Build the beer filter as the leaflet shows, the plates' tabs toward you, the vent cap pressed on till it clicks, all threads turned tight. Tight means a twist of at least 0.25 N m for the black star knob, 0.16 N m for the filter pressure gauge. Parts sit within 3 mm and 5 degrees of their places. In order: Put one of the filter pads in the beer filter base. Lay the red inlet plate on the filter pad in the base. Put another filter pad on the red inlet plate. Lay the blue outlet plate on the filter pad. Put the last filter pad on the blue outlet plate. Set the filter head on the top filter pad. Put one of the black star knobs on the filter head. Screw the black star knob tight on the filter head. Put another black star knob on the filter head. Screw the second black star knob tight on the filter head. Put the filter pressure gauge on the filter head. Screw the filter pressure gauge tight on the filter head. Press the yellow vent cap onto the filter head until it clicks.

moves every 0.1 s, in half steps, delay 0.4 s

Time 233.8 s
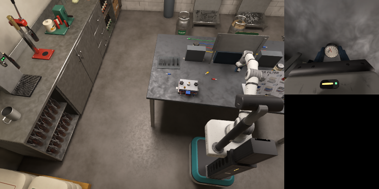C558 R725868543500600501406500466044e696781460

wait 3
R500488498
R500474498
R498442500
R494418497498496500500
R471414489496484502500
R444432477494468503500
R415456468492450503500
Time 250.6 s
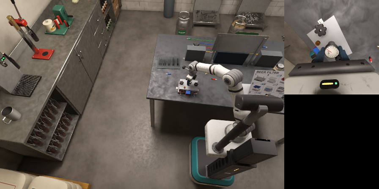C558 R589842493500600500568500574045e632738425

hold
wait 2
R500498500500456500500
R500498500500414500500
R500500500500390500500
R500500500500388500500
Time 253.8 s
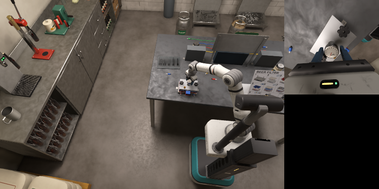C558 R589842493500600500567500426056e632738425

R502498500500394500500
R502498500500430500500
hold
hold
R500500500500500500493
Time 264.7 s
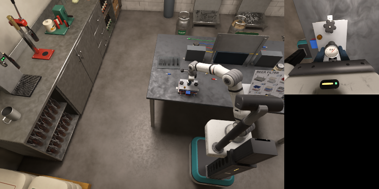C558 R589842493500600500523500597045e632738425

R500500500500502500513
hold
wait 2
R500498500
hold
hold
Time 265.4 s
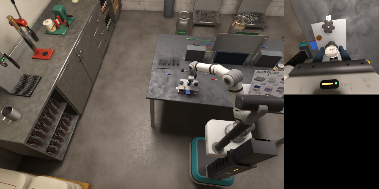C558 R589842493500600500524500597058e632738425

R500500500
hold
hold
R500500500500500500493
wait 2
R500500500
R500500500500500500493
hold
R500500500500500500493
hold
R500500500500500500493
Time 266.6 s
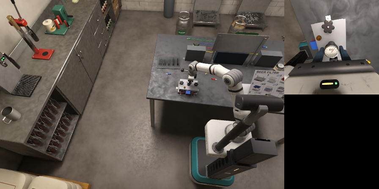C558 R589842493500600500524500597047e632738425

R500500500500500500504
R500500500500510500500
R500500500500528500500
R500500500500534500500
R500500500500524500500
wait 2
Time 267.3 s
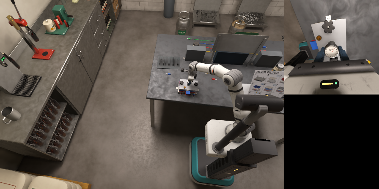C558 R589842493500600500527500596045e632738425

R500500500500504500513
hold
hold
hold
hold
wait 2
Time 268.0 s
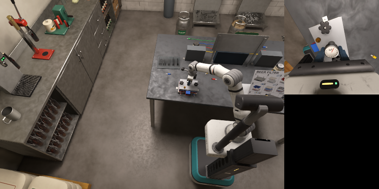C558 R589842493500600500539500592045e632738425

R500498500
hold
hold
hold
R500486500
R500470500500500500480
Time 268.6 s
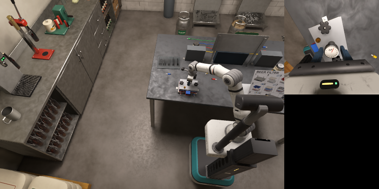C558 R589842493500600500540500592058e632738425

R500442500500500502500
R502426496501500506500
R503428490500498518500
R504442482499496530500
R506452477501496538500
R504454478506496540500
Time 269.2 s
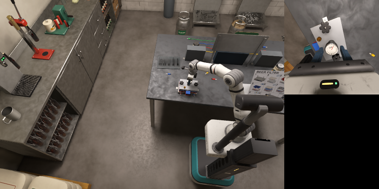C558 R589834493499600500540500591048e634735421

R504452478510498539500
R506450479512500539500
R508448481513502537500
R510448479517504535500
R508448479521506530500
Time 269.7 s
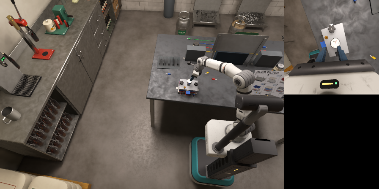C558 R590820488471596502536509593038e646726411

R510448479523506528500
R510448481522506526500
R511452485522508522500
R509460487520508516500
R507470489517506511500
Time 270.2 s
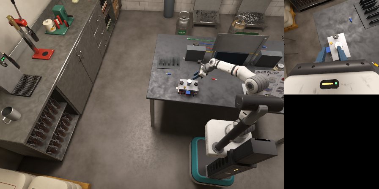C558 R592808483445582517537506593038e656718395

R505480493511504507500
R504490498506502503500
R500496500
hold
hold
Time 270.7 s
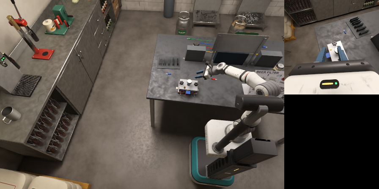C558 R594798480435568533542496591038e661716383

hold
B500500501
B500500506
B500500514
B500500524
R500500498 B500500534
R498500498 B500501544
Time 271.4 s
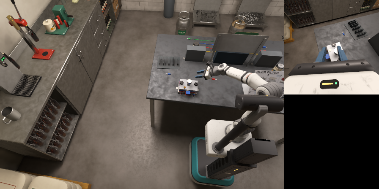C558 R595797480434567535542495590038e662716382

B500501553
B501501562
B501501571
R498500498 B501501578
B501502587
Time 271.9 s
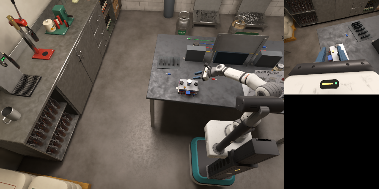C558 R586797474432567530536495593038e660716381

B501502595
B500503601
B500504605
B500504611
R501498498 B501506617
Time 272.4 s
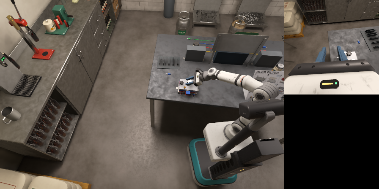C558 R566797458428567517518495598038e655716380

R499500497 B502507621
B501507622
B501506624
R505494496 B504510622
B504510617
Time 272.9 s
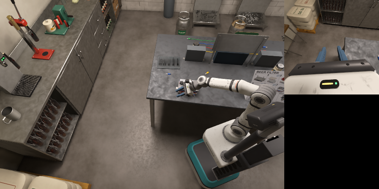C558 R543796427426567497491494599038e650716377

B500504611
B504509611
B508514599
B502505582
R519490509 B500504589
